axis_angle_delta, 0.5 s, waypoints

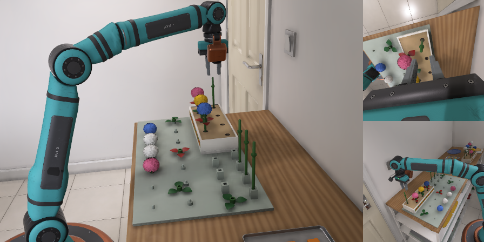R 721 316 220, 0 0 -100, 100 6 0, 30. Camera 572 -1054 595, 1 92 -39, 100 -3 -7

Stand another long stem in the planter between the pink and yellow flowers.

position: 1.4 -19.7 1.2
